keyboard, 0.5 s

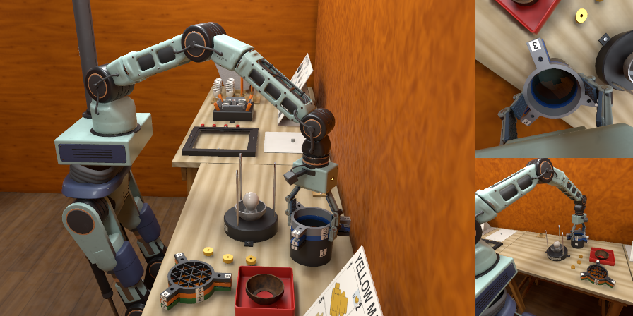R 186 635 1032, 0 100 0, -78 0 62, 107. Base. Camera 718, 0 39 92, 100 1 0

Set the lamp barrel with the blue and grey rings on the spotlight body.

> r15 x10
